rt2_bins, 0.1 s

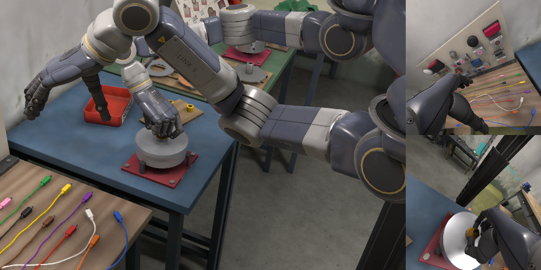R 467 -228 90, 0 0 -100, -91 41 0, 9, tips 19 30 107, 19 65 107, 6 45 62, -10 42 56, -22 42 51. L 590 67 337, 0 0 -100, -100 0 0, 96, tips 15 12 123, 21 -106 124, 4 -106 125, -13 -107 122, -28 -104 102. Base. Camera 351 742 803, 1 -81 -58, -99 -8 9

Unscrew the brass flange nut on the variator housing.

0 128 128 128 128 128 129 219 128 127 128 128 129 128 128 128 128 128 128 128 128 128 128 128 128 128 128 128 128 0 128 128 128 128 128 128 128 128 128 128 128 128 128 128 128 128 128 128
